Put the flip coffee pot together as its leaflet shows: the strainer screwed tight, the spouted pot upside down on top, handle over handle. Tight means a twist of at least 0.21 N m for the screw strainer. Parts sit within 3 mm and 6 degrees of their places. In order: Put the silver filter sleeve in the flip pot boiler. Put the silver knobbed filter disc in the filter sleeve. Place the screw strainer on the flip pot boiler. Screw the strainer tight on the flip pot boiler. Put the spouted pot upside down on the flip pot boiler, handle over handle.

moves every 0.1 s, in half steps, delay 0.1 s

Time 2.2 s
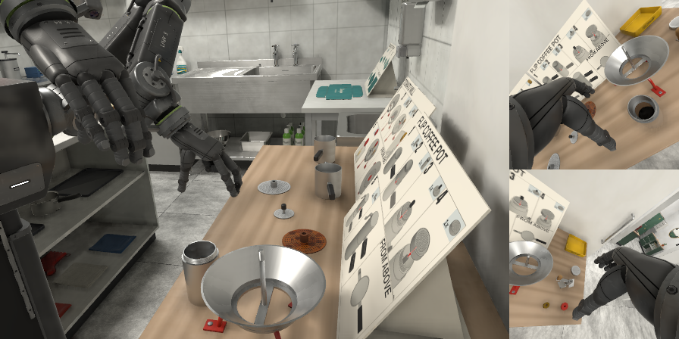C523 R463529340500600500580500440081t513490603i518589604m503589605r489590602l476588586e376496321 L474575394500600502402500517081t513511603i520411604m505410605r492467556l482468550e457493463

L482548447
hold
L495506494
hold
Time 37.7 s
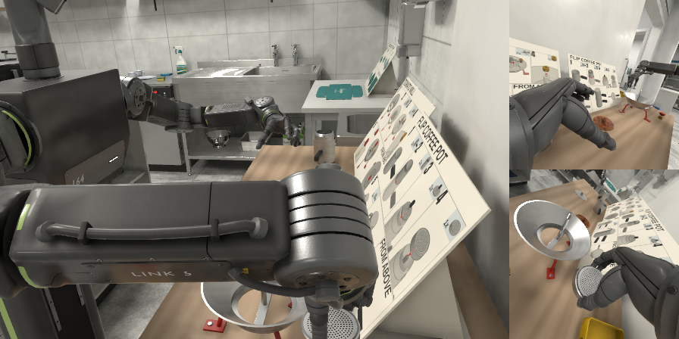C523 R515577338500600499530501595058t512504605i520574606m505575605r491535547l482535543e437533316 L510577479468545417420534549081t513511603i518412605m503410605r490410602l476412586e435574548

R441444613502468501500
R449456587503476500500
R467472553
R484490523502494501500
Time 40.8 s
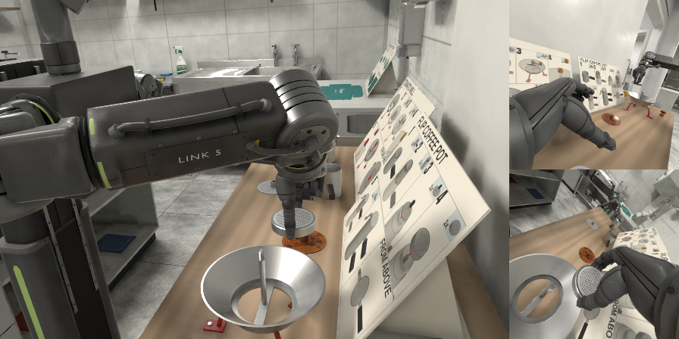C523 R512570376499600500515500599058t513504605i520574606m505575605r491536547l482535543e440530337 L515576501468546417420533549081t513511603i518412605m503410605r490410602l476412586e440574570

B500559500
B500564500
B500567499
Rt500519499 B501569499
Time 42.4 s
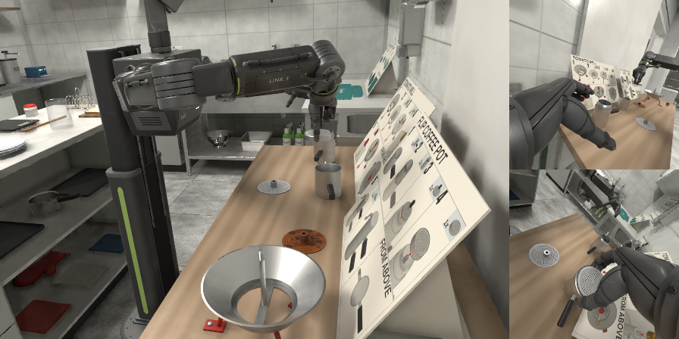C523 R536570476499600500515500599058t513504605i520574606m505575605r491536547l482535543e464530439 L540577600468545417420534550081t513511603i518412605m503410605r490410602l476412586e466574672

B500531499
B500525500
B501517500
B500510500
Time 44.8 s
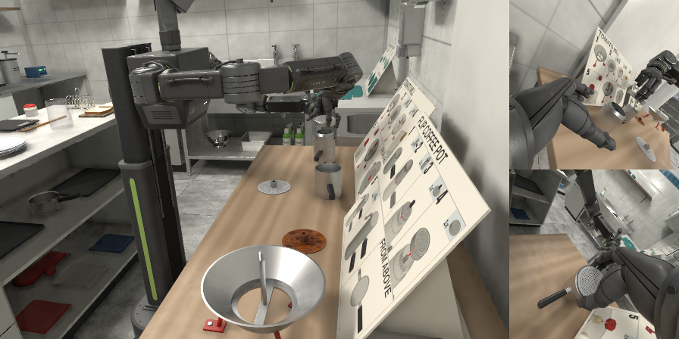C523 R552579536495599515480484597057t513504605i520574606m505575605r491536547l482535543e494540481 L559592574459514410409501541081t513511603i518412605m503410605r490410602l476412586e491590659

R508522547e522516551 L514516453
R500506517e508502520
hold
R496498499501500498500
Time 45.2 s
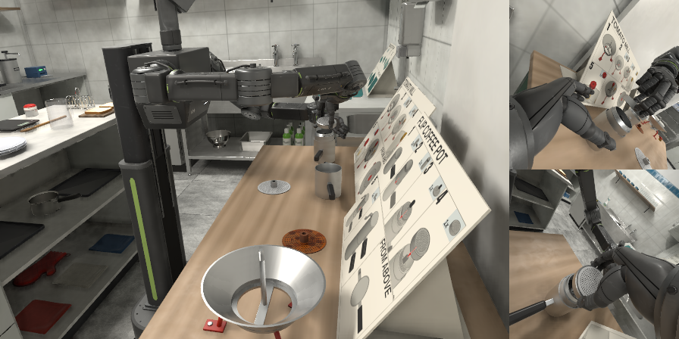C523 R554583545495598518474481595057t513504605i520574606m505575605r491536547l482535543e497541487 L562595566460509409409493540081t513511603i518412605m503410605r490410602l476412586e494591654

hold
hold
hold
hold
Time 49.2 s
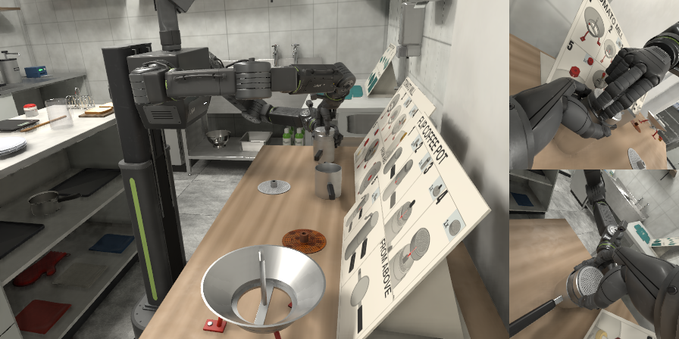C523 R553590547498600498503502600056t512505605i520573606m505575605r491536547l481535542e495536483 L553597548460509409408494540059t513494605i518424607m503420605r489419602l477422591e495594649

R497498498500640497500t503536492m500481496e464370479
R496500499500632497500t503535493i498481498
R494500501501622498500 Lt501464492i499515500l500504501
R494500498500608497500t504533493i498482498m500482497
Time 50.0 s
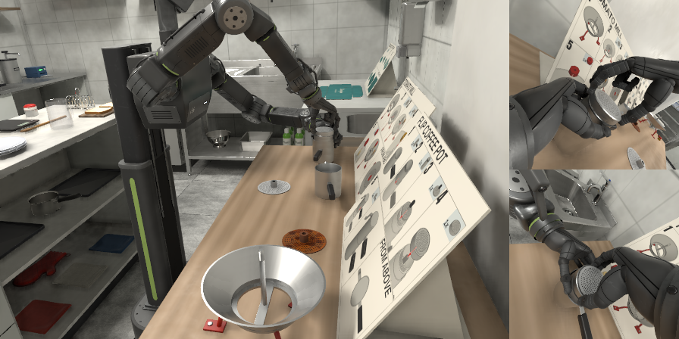C523 R553590547497600500599503516056t514506605i520574605m506575605r491536547l481535542e486497506 L553597548460509409409494540059t513495605i517424607m503421605r490420602l477423591e495594648

R498498496495632496500t502528495e535552510 Li500513500
R498498499495642496500t501527496i498483499m500483497e548580512 Ll500502501
R496498499496622499500t500526496m499484497e547582514
R494498498497578500500t500525496i498484499
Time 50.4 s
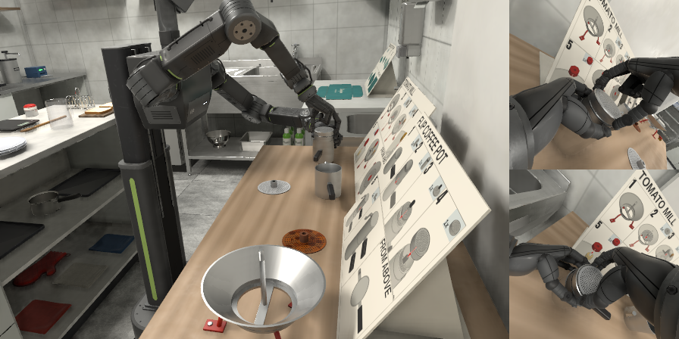C523 R553590547498600500587501451057t514505605i520574605m506575605r491536547l481535542e493506507 L553597548460509409408494540059t513495605i518424607m503421605r490420602l477422591e496594649

Rm499485498
R492498497498512499500t500528495i498482498m500483497 L500498500
Rt500531495i498481499m500482497
Rt499531494
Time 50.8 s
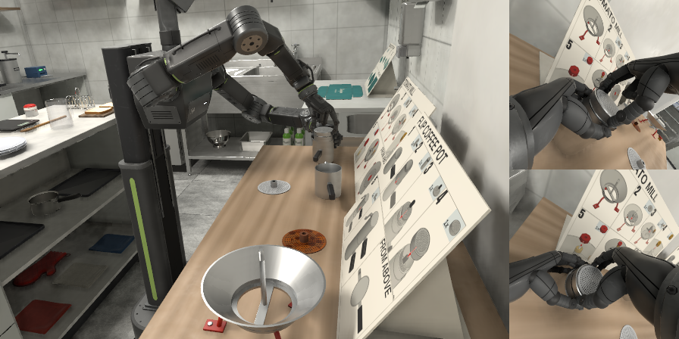C523 R553590547498600499578501438057t515506604i521574605m506575605r491536547l481535542e494509508 L553597547460509409409494540059t513495605i518425607m503421605r490420602l477423591e495594649

hold
Rt499524497i498485499m500486498
R498494499501500498500t500508500i499495500m500495500e502506494 Lt501466493i499511500m500510499r500506501l500503501
R498492499502492497500t500499500i500501500m500501500e502510480
R500492500502454497500t500499500i500501500m500501500e499514443
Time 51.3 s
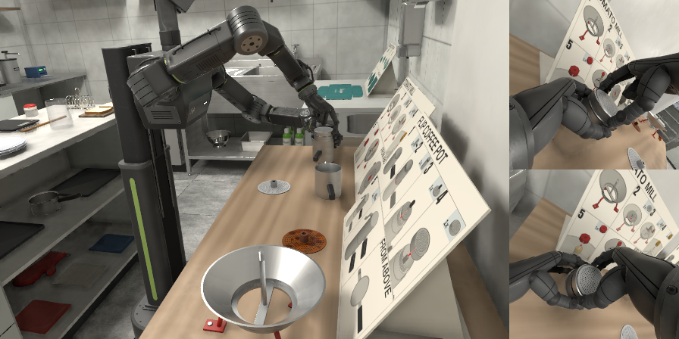C523 R553590547499600500579501439059t515505604i521576605m506576606r491536547l481535542e494510507 L553597548460509409408494540059t513495605i518424607m503421605r490420602l477423591e496594649

R498494499501410498500t500498500i500502500m500501500e495536390
R497494498501374498500t499498500i500501500m500502500e487548365
R498496496501358498500t499494500i500504500m500505500r500499501l500500501
R498498496501358498500t499489499i499510499m500511499r500499504l500499503
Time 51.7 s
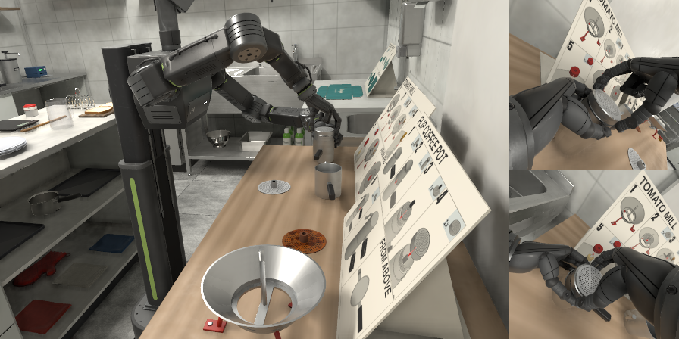C523 R553590547499600500600501492066t515501604i521579605m506580606r491536547l481535543e493516489 L554597548460509409408494540059t513494605i517424606m503421605r490420602l477423591e496594649

R497498498501360498500t498492500r500499503l501499505 Lt500468494r500505500
R497498500502366497500i499504500m500504500r500499506l501499503
R500496500504372498500i500498501m500498500r500499504
R503496500504374498500m500496500r500499504l500500501
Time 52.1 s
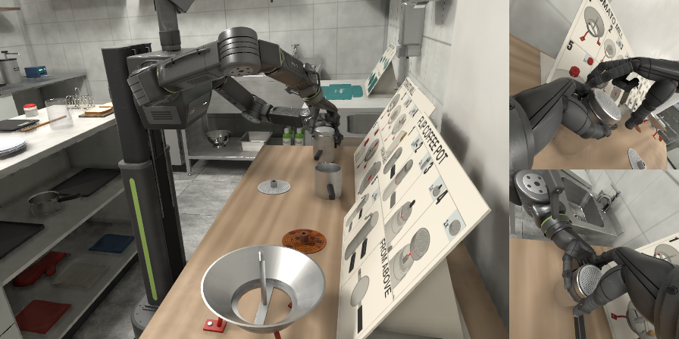C523 R552590547499600498577502564081t513493604i520587605m506587605r492534553l482533547e490523477 L554597548460509409408494539059t514494605i517424606m503421605r489420602l477423591e496594649

R504496498504366498500r500500502
R501498498504358501500t500501500l500500501
R497498500504354501500r500500501l500500501
R496500502506372502500t500505500i500496500m500495500l501499503e541544594
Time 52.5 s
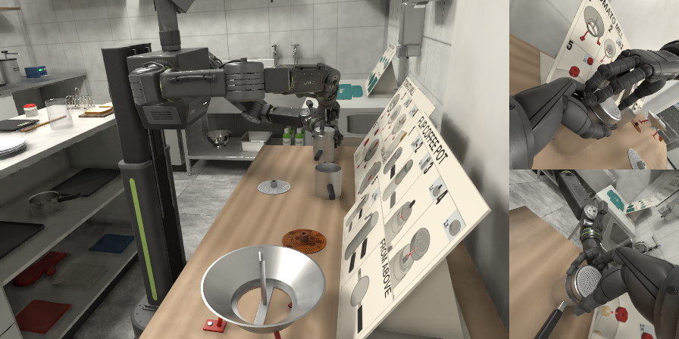C523 R553589546500600498511502599078t513494605i520585606m506585605r492534555l482533548e494540480 L554597548460509409408494539059t514494605i517424606m503421605r489420602l477423591e496594649

R495502504504416501500t500510500i500490500m500489500 L497500500499500502500
R496502502t499512500i500489500m500488500 Lt498468494m501511499r500506501l501503501
R496502499t499509499i500491499m500495500
R497500498500518500500t499498500i500497500
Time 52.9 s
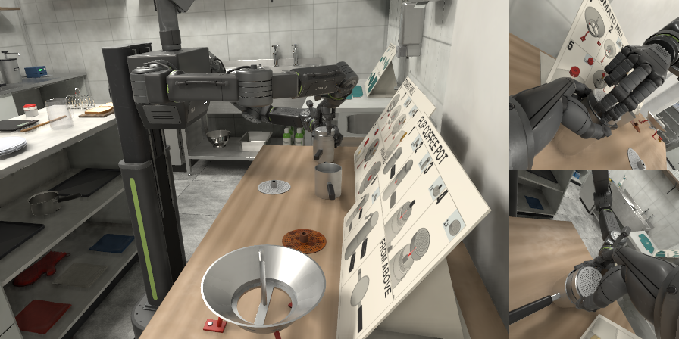C523 R553590547500600500474500597060t513502604i520574606m505576605r492534556l482533550e497543489 L554597548460509409408494540059t513494605i517424606m504421605r489420602l477423591e495594649

R498500499500564500500t500507500i499500500m500497500
R498500499500608500500t501522499i499493500m500489499r500500498l500500498e464466417
R497498498500634500500t503537494i498485499m499483497
R496496499501640498500t504539492i499481499m499480496r500500497l501500498e463400449
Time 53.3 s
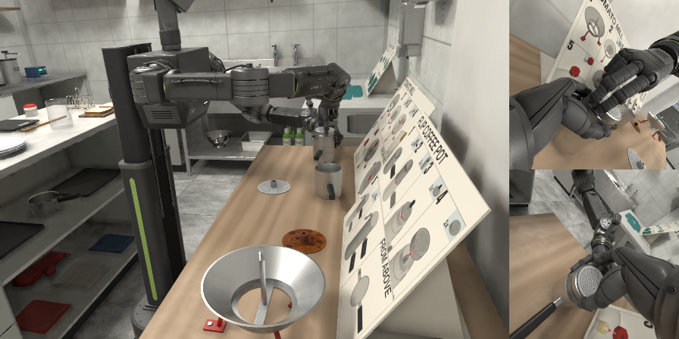C523 R553590547500600498521502598057t512505604i520574605m506575605r492534554l482533549e493538479 L554597548460509409408493540059t513494605i517424606m504421605r489420602l477423591e495594649

R496496499504630498500t504539491i498479498m499478495l501500498e474378491
R494496501504620498500t503537492i498480498r500500498e484380523
R494498501503618500500t503536492i498481498m500480496r500500498l500500498e497426532
R496496499501624498500t502533493i499483498m500481496r500500498l500500498e507464537
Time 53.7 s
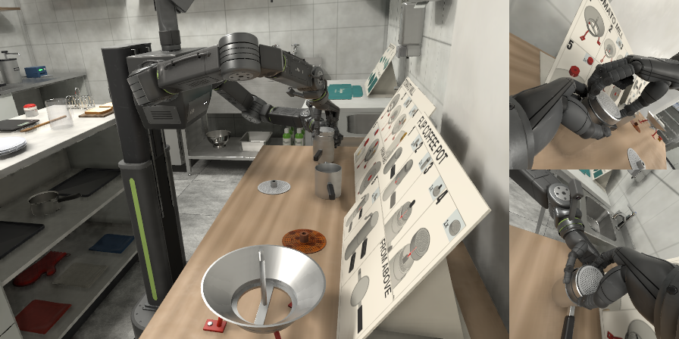C523 R553590547498600499585502552056t513506605i520574605m505575605r492533552l483533546e490520479 L553597548460509409408494540059t512495605i518424606m504421605r489420602l477423591e495594649

R498496499502634497500t502531495i499484499m500482497r500500498 Lt500466493i500512500m500511499r501505500l500502501
R500496500501642496500t502526496i499486499m500485498r500500498l500500498 Lt500464492i500513500m500512499
R500496500500646497500t502521498i498488500m500487499r500500498e532486602 Lt501462491i500514500r501506500
R499496502498646499500t501517499i498490500m500489499r500501498l500501498e529476627
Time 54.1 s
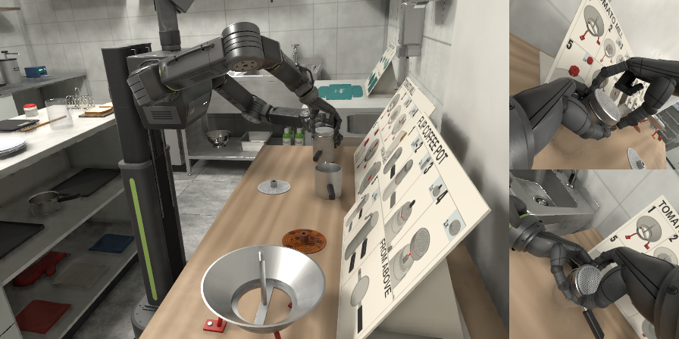C523 R553590547499600501597501476057t513505605i520575605m506575605r492533549l482533544e493518489 L553597547460509409408493540059t512494605i518424606m504421605r490420602l477422591e496594649

R497494500497618498500t501515499i499492500m499490499e519472617 Lt501463492
R496494499497574498500t501519498i499489500m499488498 Lt501465492i499513500
Rt502530495i499484499m499483497r500501499l500501500
R495496496t502536493i498481499m500480496 L498498499t501466493i499512500m499511499r500506501
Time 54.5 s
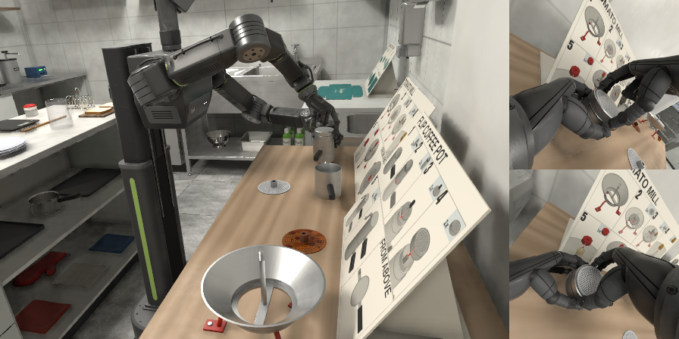C523 R553590547500600500579500439057t514505605i521574605m505575605r492534548l482534543e496514503 L553597548460508409408494540059t513494605i518424606m504421605r490420602l478422591e495594649

Rt502537492i498481498l500501500
Rt502536492r499501499 Lt501467494i499511500l499503501
Rt501534493i498482498m499481496
Rt501525497i498487500m499486498 Lt501468494r500505500
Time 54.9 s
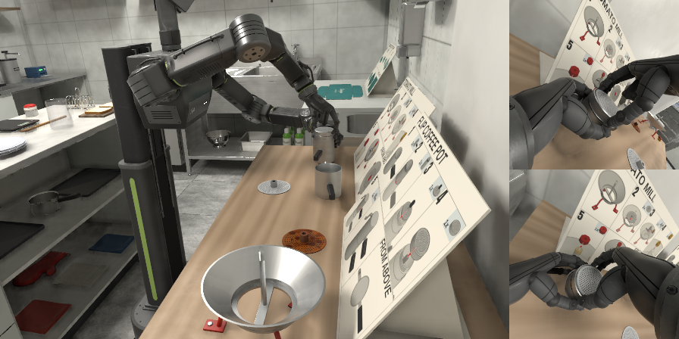C523 R553590547500600500579500438056t514505605i521574606m506574605r491535547l482535543e496514504 L553597548460509409408494540059t513495605i518424606m504421605r490420602l477423591e495594649

R496494499t500507500i499496500m500496500r501500500
R495492496500490500500t500499500i500501500m500501500
R497492498500450500500t500499500i500501500m500501500
R496494499500406500500t500499500i500501500m500502500e487518409
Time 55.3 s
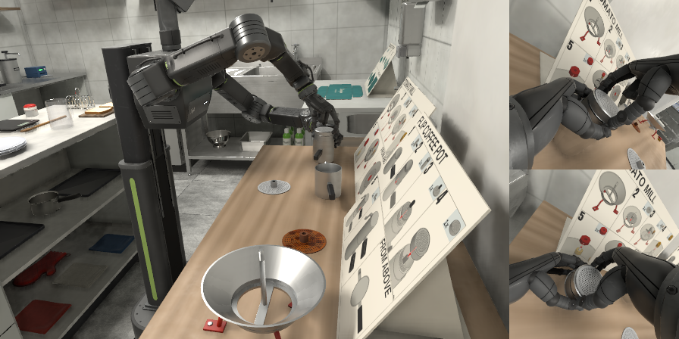C523 R553589547500600500586500449061t515503605i521577606m505576606r492535547l482535543e495514502 L554597548460509409408494540059t513495605i518424606m503421605r490420602l477423591e495594649

R496496499500372500500t499498500i500501500m500502500e482542375
R494500498500358500500t499493500i500505500m500506500r500499501l500500501
R495500496502356501500t499491500i500509500m500510499r499499504l500498502
R497500498503358500500t499493500i499509499m500510499r499499503l500498505
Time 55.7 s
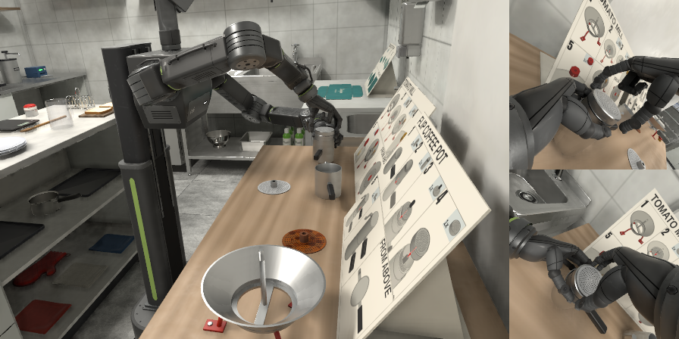C523 R553590547498600499597502525077t513495605i521585606m505585605r492534550l482534545e492519483 L554597548460509409408494539059t514495605i517424606m503421605r490420602l477423591e495594649

R498498499504364498500i499503500m500503500r499499506l500499503
R501496498504372498500i499498500
R504496498504372498500i500499500m500497500l501500501 Lm500511500r500506501l500502501
R501496498503364500500r500500502
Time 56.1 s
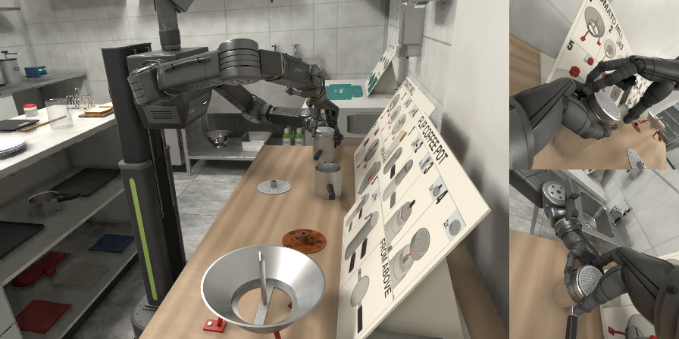C523 R553589547500600497555502584079t513493604i520584606m505585605r491533554l482533548e490530475 L554597548460509409408494539059t514494605i517424606m503421605r489420602l477423591e495594649

R498498499504356501500l500500501e534596549
R496500502506354502500l500500502e544562586
R496500502506382502500t499506500i500494500m500494500 Lt499467493i500512500r501505500
R495502504506426502500t499512500i500489500m500488500e528510567
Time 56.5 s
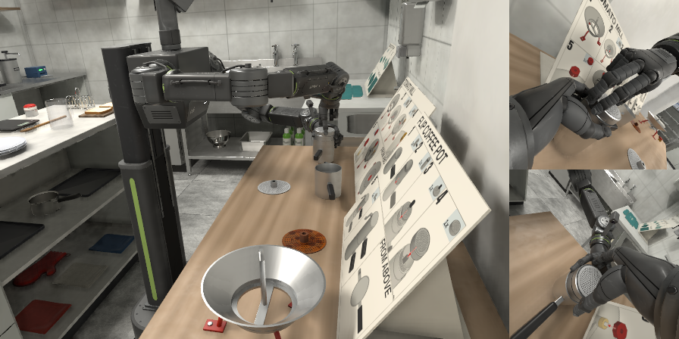C523 R553590546500600499488501599076t513495605i520583606m505584605r491534555l482533549e496542485 L554597548460509409408494539059t514494605i517424606m503421605r490420602l477423591e495594649

R496502502t500511500i500489500m500488500
Rt500509500i500497500m500495500 Lt499465493i500513500m500512499
R497502498498528499500t500499500m500499500
R498500499498574499500t500515500i500494500m500493499r500500499l500500499 Lt499467493i500512500r500506501l501502501
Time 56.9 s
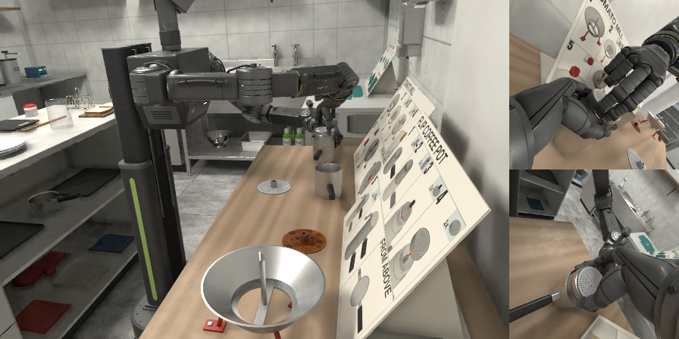C523 R553590547500600500481500598061t512502605i520576606m505576605r491534556l482533550e497542488 L554597548460509409408493540059t513494605i518424606m503421605r490420602l477423591e495594649

R497500498498616499500t501530497i499485500m500485498r500500497l501500498e464454417
R497496498500638500500t503539492i499481498m500480496 Lt499468494m500511499
R496496499503636500500i498481498l501501498e466386465
R496496502504624498500i498480498m499479496r500500498l501500498e475360514
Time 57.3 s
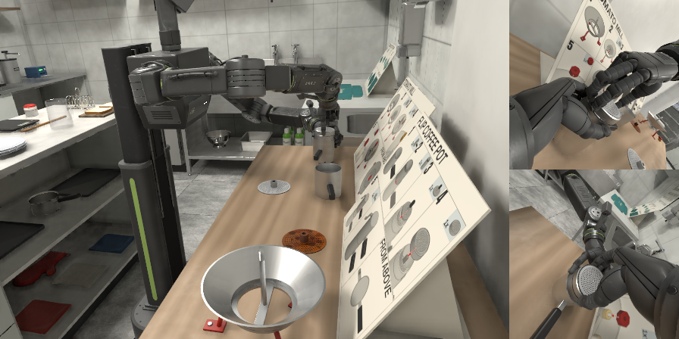C523 R553590547499600498544502590056t513506605i521574606m506575605r491533553l482533548e491531477 L554597548460509409408493540059t513494605i518424606m503421605r490420602l477423591e496594649

R494496501504612498500r500500498l500500498e482358551 Lt498470494i500511500r500505500
R494496498503608500500r500500498l500500498e491396557
R496496499503610500500t503535492i498482498m500480496r500500498l500500498e501452543 Ll500502501
R498496499501616498500t503533494m500481497r500500498e516506529
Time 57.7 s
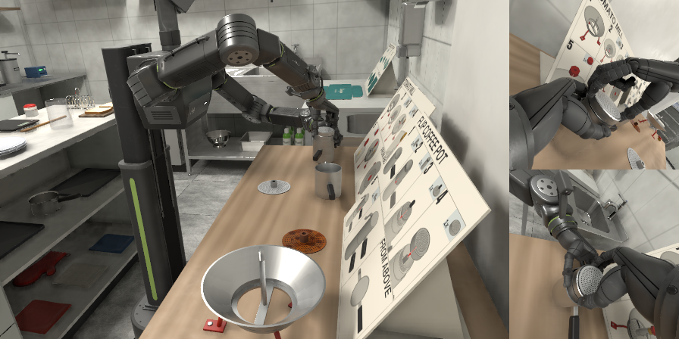C523 R553591547498600499589502546056t512506605i521574605m505575605r492533551l482533545e489512484 L553597548460509409409493540059t513495604i518424606m503421605r489420602l478423591e496594649

R500496497501626496500t503530495i498483499m500482497r500501498l500501498e529540531
R500496497501636496500t502526496i498486499m499484497r500501498
R498496499500644497500t501521497i498488499m499487498e534514593
R497496500498634499500t501523497i498487499m500485497r500501499l500501499e524488616 Lt500470495i499510500m501510499r501505501l499502501
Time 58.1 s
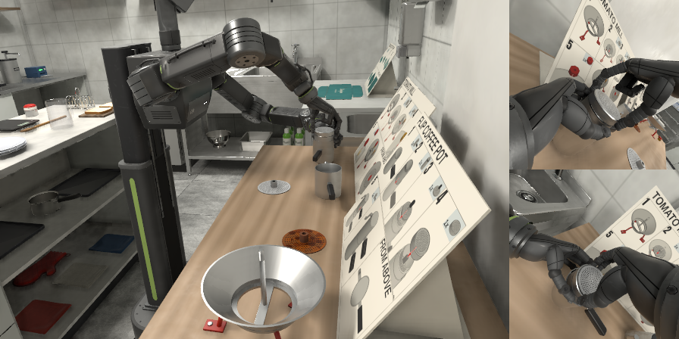C523 R553591547499600501593501464057t514505605i520574605m505575605r492534548l482534543e494517492 L553597547460509409409493540059t512495604i518424606m503421605r489420602l478422591e496594649

R496494502497592498500t500524497m500486498r500501499
R496494499497548498500
hold
hold
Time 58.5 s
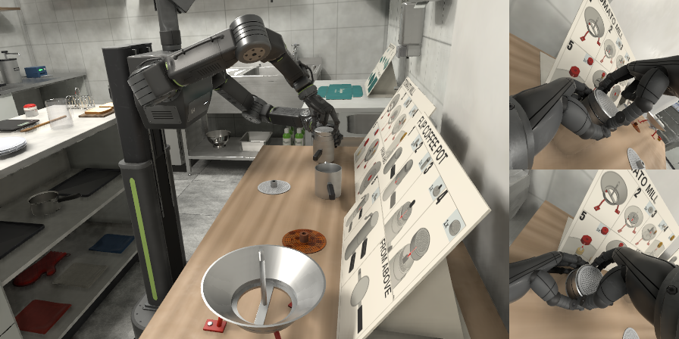C523 R553590547500600500579500438057t514505605i520574605m505575605r492535547l482535543e496515503 L553596548460509409408494540059t512495604i518424606m504421605r490420602l477422591e496594649

Lt501468494m499510499r500505500
R496496499t500526497i498487500m500486498r500501499
Rt500523498i498488500m500487498
R496494499t500510500i499494500m500494500
